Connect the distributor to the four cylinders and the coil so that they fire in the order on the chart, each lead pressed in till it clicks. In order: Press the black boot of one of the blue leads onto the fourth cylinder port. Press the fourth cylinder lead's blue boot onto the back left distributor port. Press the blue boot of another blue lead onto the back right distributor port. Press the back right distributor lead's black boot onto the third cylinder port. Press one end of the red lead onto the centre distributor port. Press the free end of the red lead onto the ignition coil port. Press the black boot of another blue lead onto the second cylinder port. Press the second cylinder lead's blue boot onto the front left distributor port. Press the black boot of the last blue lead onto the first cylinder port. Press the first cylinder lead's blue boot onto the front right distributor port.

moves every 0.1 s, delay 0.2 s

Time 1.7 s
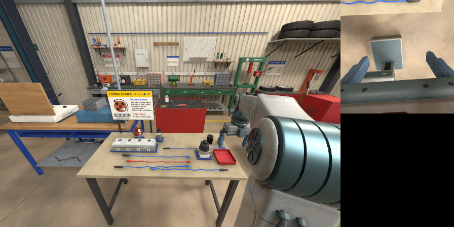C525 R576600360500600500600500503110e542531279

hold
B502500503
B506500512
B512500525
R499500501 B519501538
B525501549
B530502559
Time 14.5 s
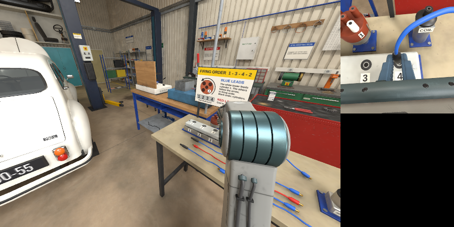C525 R596602404548571551573500432014e536535295

hold
R501503501500500499500
R503508501
R503510501500500499500
R502508500
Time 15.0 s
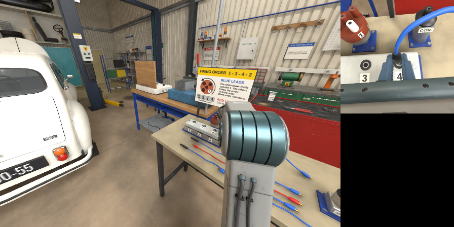C525 R596603404548571552573500432014e536535295

R501507500
R500509500
R500507500
hold
hold
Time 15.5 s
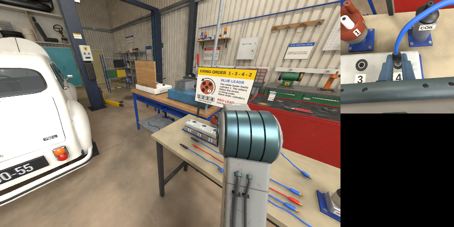C525 R597607404549570552573499432014e536536297

hold
R500508500
R500516500
R500519500
R500516500
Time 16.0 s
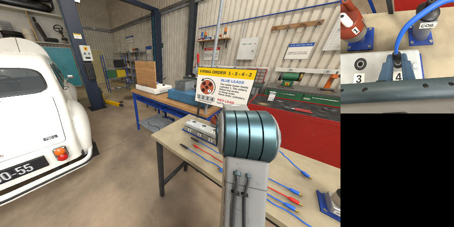C525 R597609404549570552573500432014e536536298

R501515501
hold
R501507501
R501503501
R501500501
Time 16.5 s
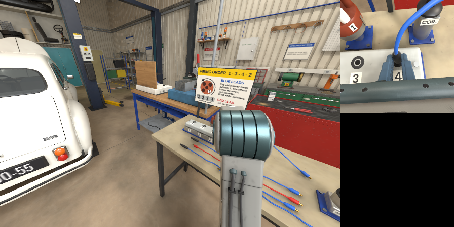C525 R597612405549569553573500432014e535537300

R500497501
hold
R500497500
hold
hold
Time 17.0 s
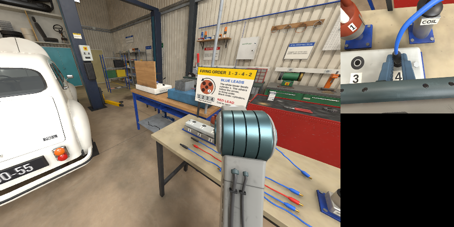C525 R597612404549571551573499432014e535537299

R500498500
R500500500501500499514
R500500500501500499509
hold
hold
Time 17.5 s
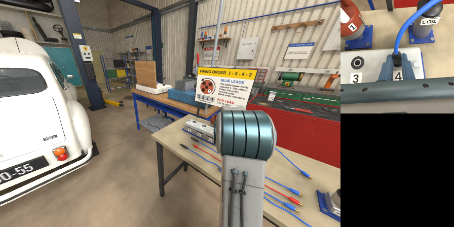C525 R597612404549570552573499432024e535537299

R500500499
R496493495
R492486491
R487480487
R487479485
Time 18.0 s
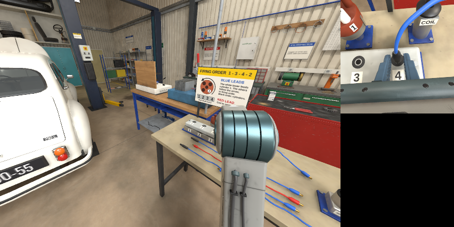C525 R596611404549570552573499432023e535536298

R491486490
R497495496
hold
hold
R498493495499499501500
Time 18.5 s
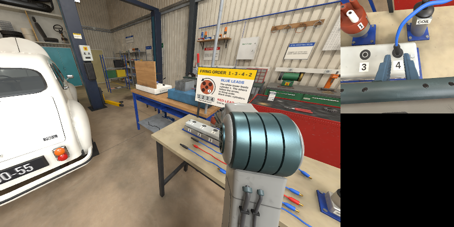C525 R591603398549570552573499432023e534533289

R499486489497498501500
R508479481492494501500
R520478476486490502500
R533477472481486503500
R541477469478483504500
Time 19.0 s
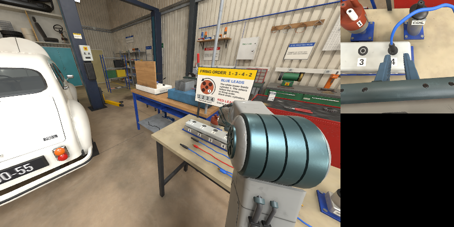C525 R592598394546573550576496435023e536532285

R547483467477481505500
R550491465477481505500
R552501464477481504500
R552508463477482504507
R552515463477482504500
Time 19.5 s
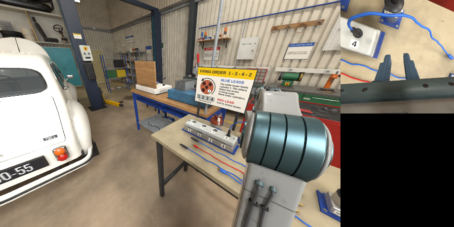C525 R616588376526593526593483468023e545534289

R552519464477482503512
R551522465476482503500
R550523465476482504511
R550526465477482504500
R547528467478482503507
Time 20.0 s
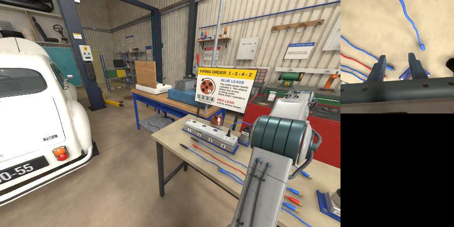C525 R643597357516598492599485507053e562544305

R537530475480484503500
R526530484484488502500
R513526493490492501500
R504520499495496500500
R499511502
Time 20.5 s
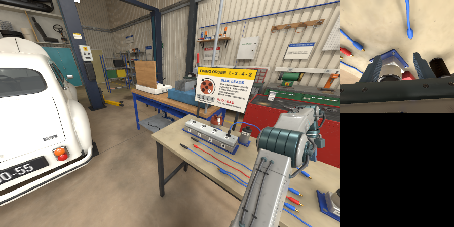C525 R662612343516592463593499537060e579558315

hold
hold
hold
R504503500499498499493
R508508500499496499481
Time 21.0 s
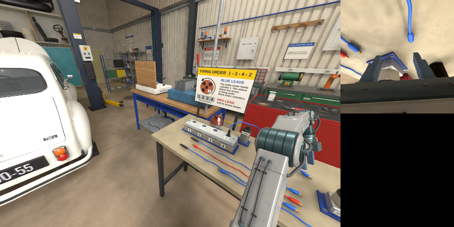C525 R662616344516591461592500539060e580560317

R512513500498494499500
R516517500498492499484
R517522501498491498500
R516525501498492498496
R510523503498495499500
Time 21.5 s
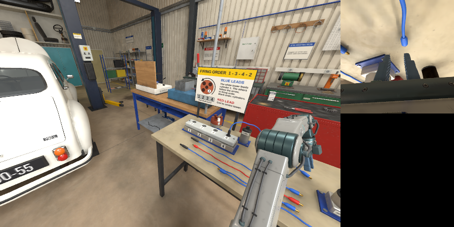C525 R667621344521589460589500546025e581562318

R505519504
R500514504
R499509502
R499504501
R500501500501500500479
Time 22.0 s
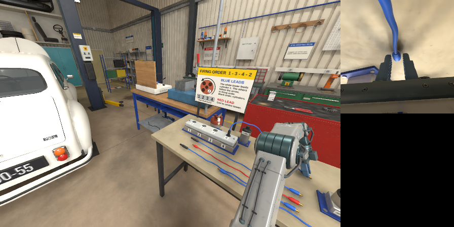C525 R671633345525588460585500553021e584566320

hold
R500499500500500500500
hold
hold
hold
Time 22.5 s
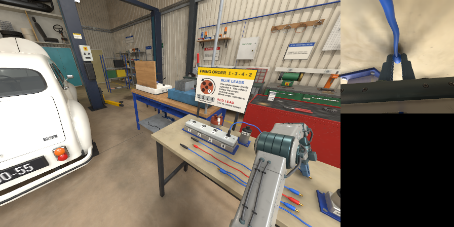C525 R671633345525588460585500553014e584566320

R500498500
R500493500e498494502
R500486500e498485502
R499479500e499478501
R500474499e500477499
R500472500e500477498
R500475500e500478499
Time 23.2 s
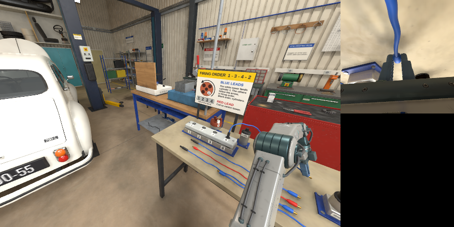C525 R671633345525588460585500553014e583567321

R500479500e500479500
R500480500e500479500
R500479500e500479500
R500478500e500479500
R500479500e500479500
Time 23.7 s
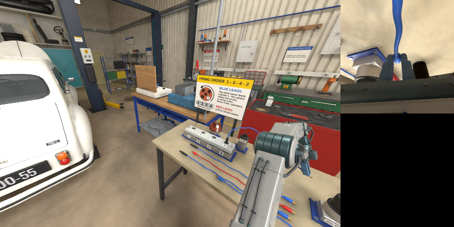C525 R671631345525588460585500553014e583566321

R500479500e500478500
R500482500e500479501
R500489500e500484501
hold
hold
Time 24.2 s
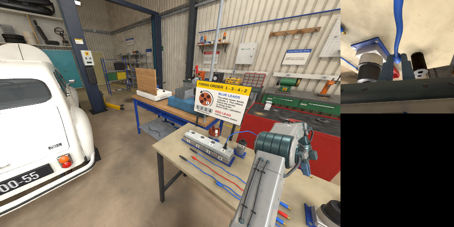C525 R671632345525588460585500553014e583566321

hold
hold
hold
R493496508504500502500
R486492518508501504500
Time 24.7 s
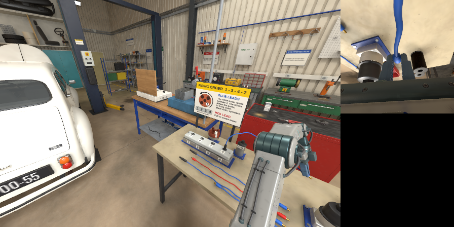C525 R671633345525588460585500553014e583567321

R478487529512501507500
R471485538515502509500
R464482548520502511500
R458478556523502512500
R455478559524502513500
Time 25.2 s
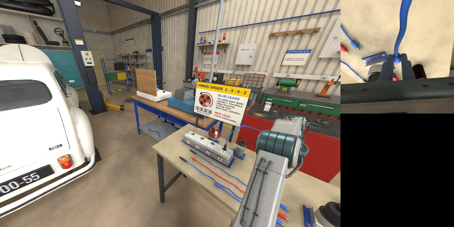C525 R663629356517595474586499551014e582564319

R454480561525503514500
R454483562525503514500
R454485562525503514500
R453487563525502514500
R453488562525502514500
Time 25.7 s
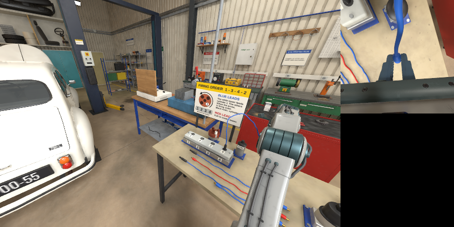C525 R638618390492598520589498546014e580560316

R454490562525503514500
R454491562524503513500
R455493561518502509500
R456496559511501505500
R457502559505501503500
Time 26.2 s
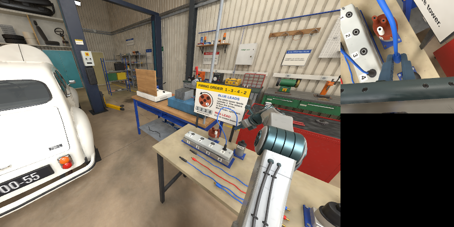C525 R614613423473576559591500541014e578559316

R459508557
R468517548
R477523536
R487523523
R493518514
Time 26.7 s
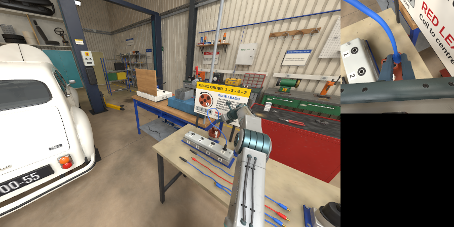C525 R594617450471572564591501541014e573572332

R497510506
R499504502
hold
hold
hold
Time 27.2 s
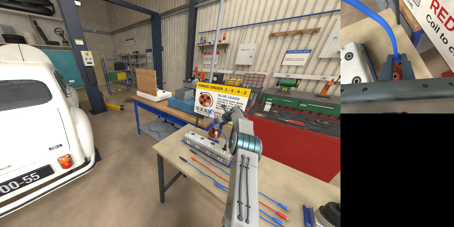C525 R591623456471571564591501541014e572579338

R501501500
R502505499501500499500
R503510499
R502510499
R501509500500501499500
R500508501
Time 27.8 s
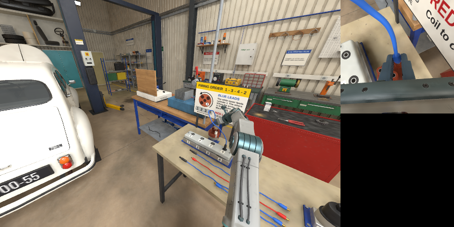C525 R592625456472571565591499541014e572579337

R500507500
R500506500
hold
hold
R501506499
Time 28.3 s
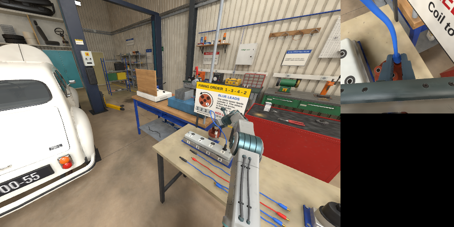C525 R592629456473571565592498540014e573579337

R501510499
R501515500
R501517500e498505504
R501518500
R501513500
R501509500
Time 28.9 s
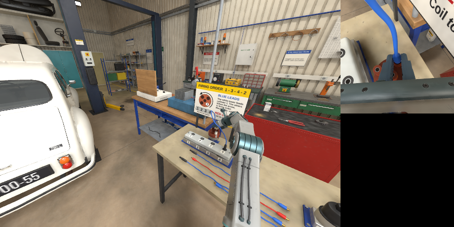C525 R592631456473570566592498540014e573579338

R501503499
R501500499
R501497499
hold
hold
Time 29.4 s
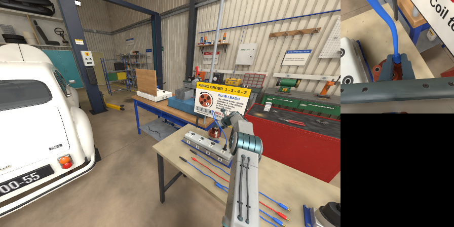C525 R592631456473571565592499540014e572579337

R501496499
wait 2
R501497499
R500498499500500500515
R500498499500500500509
hold
R501498497
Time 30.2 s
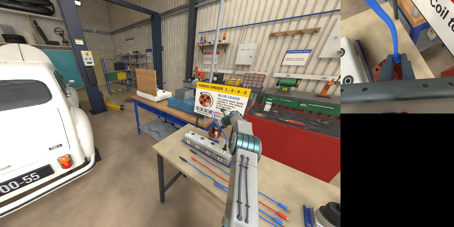C525 R592631456473571564592499540014e572579338

R504491492
R507482484
R509476478
R511469473
R513464467
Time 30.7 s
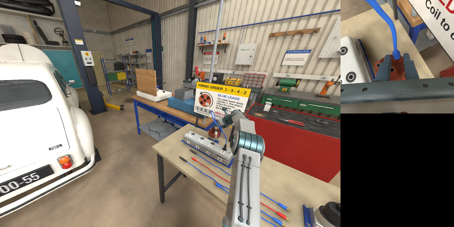C525 R593628453473571565592499540023e572575335

R515462465
R515462464
R514466469
R511471474
R507482483500499500500
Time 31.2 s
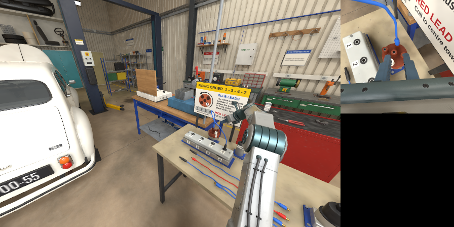C525 R600610438473571565592499540023e573560322

R503493492
hold
hold
R500500499
R499500490
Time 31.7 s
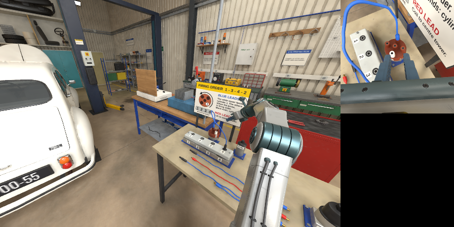C525 R604600428472571565591499540023e573555316

R498500479
R496501465
R493503457499502501500
R490505455494509508500
R488506457489518515500
